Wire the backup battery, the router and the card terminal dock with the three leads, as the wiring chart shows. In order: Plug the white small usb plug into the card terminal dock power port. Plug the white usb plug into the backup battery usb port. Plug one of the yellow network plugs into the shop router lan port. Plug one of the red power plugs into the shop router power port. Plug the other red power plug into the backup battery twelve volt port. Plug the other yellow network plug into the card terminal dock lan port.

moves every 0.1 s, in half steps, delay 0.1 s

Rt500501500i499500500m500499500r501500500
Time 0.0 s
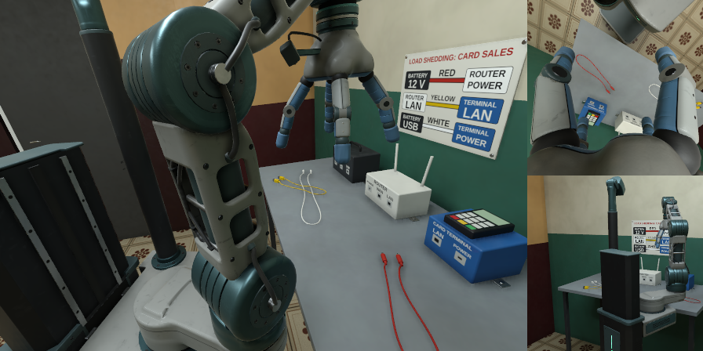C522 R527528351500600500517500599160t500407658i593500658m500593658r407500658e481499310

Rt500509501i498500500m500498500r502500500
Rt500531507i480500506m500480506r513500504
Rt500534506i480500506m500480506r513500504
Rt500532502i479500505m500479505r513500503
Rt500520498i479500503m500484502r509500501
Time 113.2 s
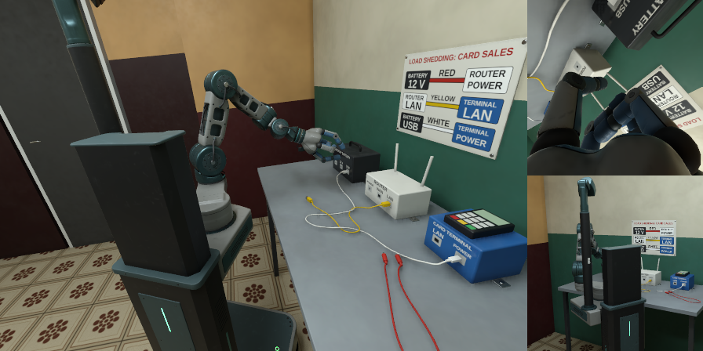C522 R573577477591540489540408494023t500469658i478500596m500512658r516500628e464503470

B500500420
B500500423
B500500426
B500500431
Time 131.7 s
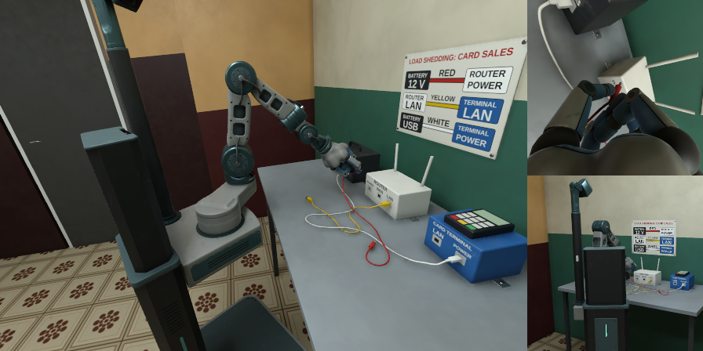C522 R581594464574567509538471412005t500487658i478500596m500511656r516500628e481500452

Rm500476485
hold
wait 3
R498506498506506499500
R495516494512510501500
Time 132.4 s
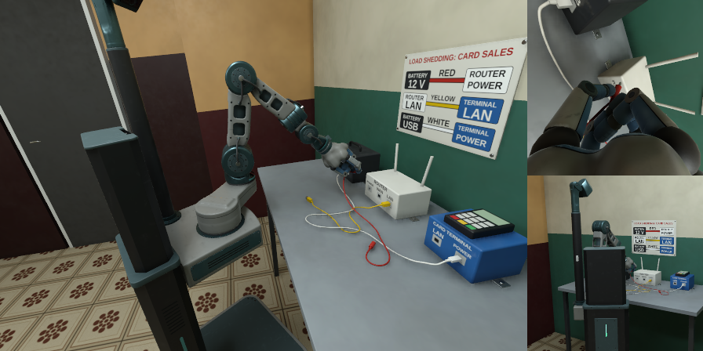C522 R581594464574567509538471412005t500487658i478500596m500512656r516500628e481500452

R493526489520514502500
R492532485528518503500e520508498
R490538483532522503500e522514498
R488538485532522503500e525516491
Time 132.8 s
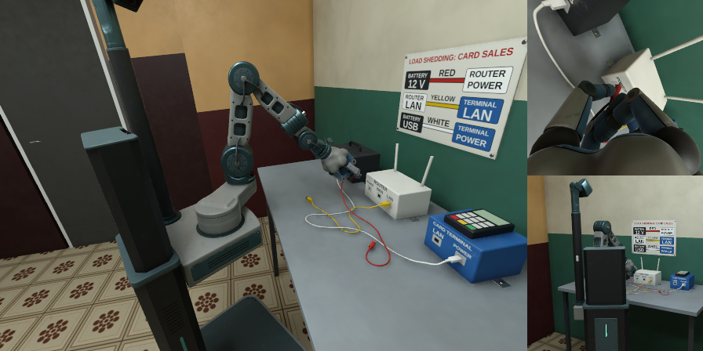C522 R580599462574567511529484406005t500487658i478500596m500512656r516500628e485501451

R490538483530522503500e527516487
R494536483530520503500e523520486
R501534488526518503500e529524485
R511530491520514502500e535520486
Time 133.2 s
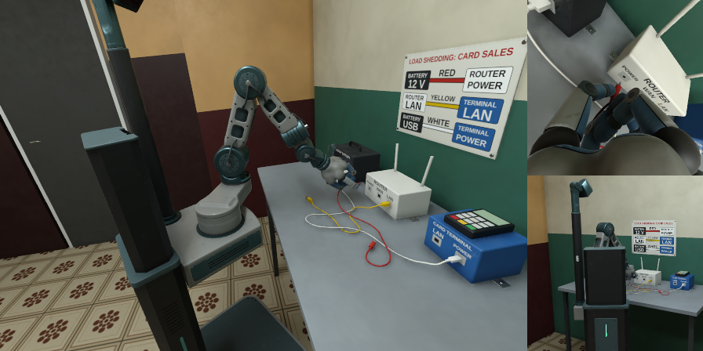C522 R578607458574565515513507401005t500487658i478500596m500512656r516500628e490504449

R526524495512508503500e535518490
R528512501
R518504502
hold
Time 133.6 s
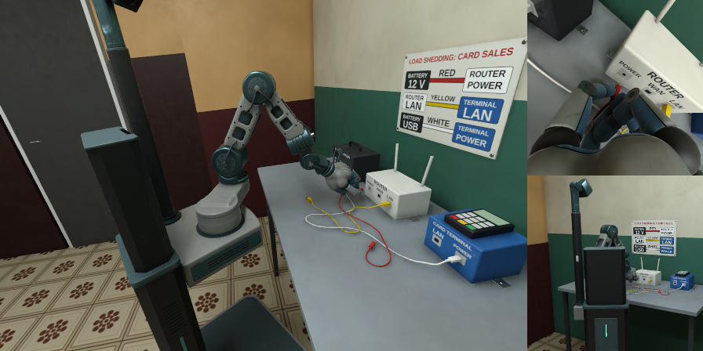C522 R582612457574565516506517402005t500487658i478500596m500512656r516500628e497508447

R500500500
hold
hold
R506500501
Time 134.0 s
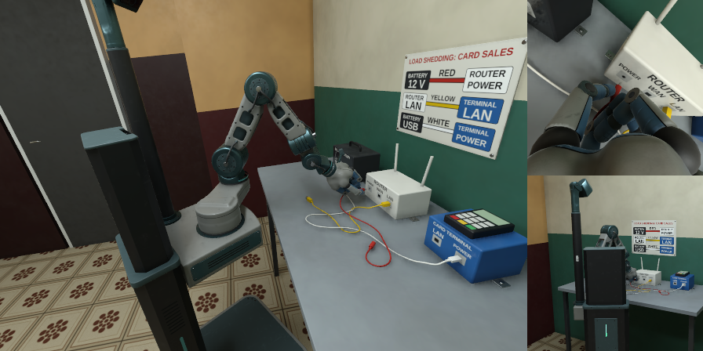C522 R583612458574565516506517402005t500487658i478500596m500512656r516500628e497508447

R512502501500502500500
R516502502
R514502502
R510502501
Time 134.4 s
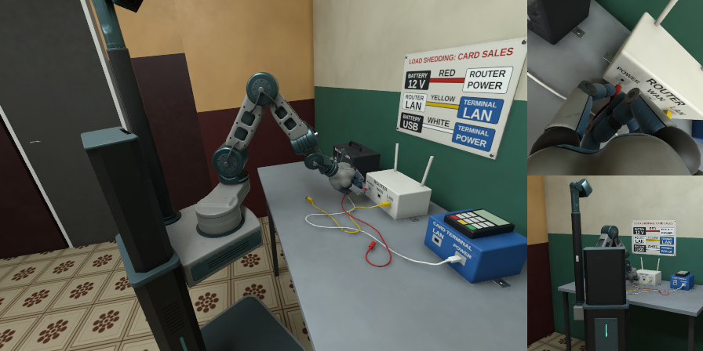C522 R585612458574565516506517402005t500487658i478500596m500512656r516500628e499509448

R508500499
R508500501
R508500501
hold
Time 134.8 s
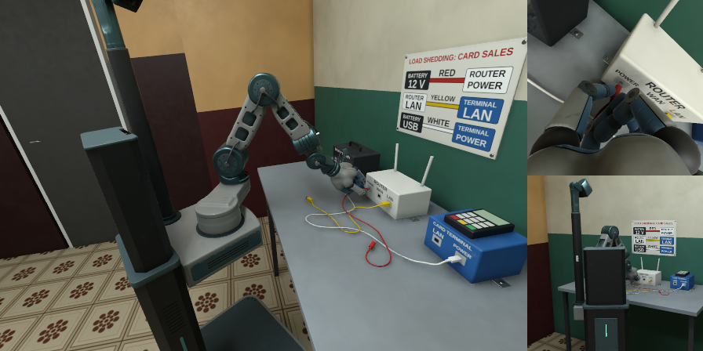C522 R587612458574565516506517402005t500488658i478500596m500512656r516500628e500510448

hold
hold
R508500499
R510500501
R512500501
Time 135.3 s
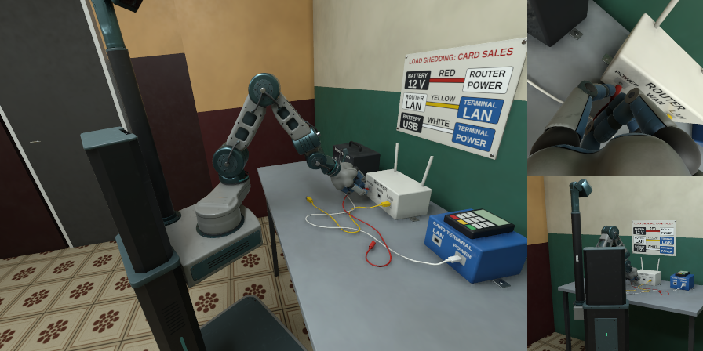C522 R587612458574565516506517402005t500488658i478500596m500512656r516500628e500510448

R514500501
R514500501
R516500500
hold
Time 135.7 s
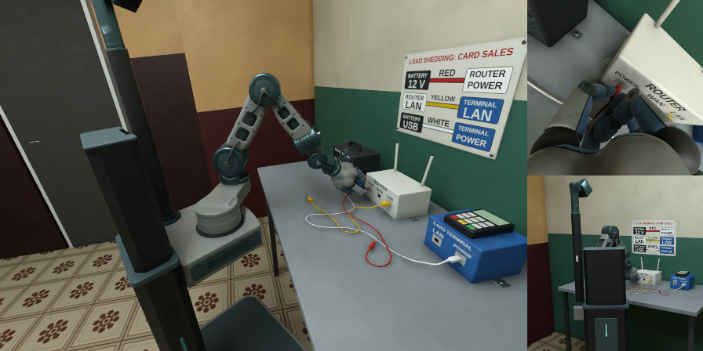C522 R587613458574566516506517402005t500488658i478500596m500512656r516500628e501510448

hold
R516498498
R518498498
R520498496
R522498496
R524498497
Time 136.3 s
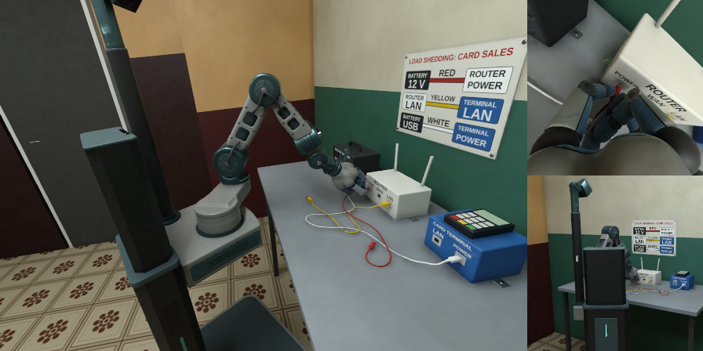C522 R588613458574566516506517402005t500488658i478500596m500512656r516500628e501510448

R526498497
hold
hold
R520498496
R516498498
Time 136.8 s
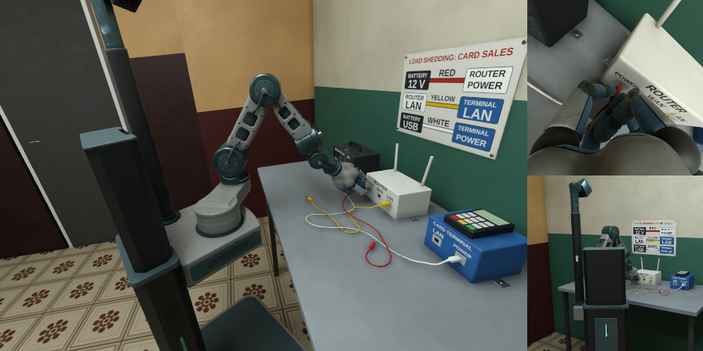C522 R588613458573566516506517402005t500488658i478500596m500512656r516500628e501510448

R512498499500500500500
R508496499500500502500
R510496499499500506500
R510494501497500512500
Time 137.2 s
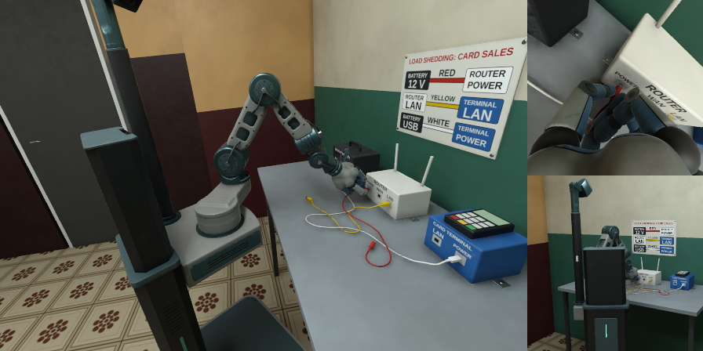C522 R588613458573567516506518402005t500488658i478500596m500512656r516500628e501510448

R510494501498500516500
R510494501498502516500
R510494501498502514500
R510494499499500512500
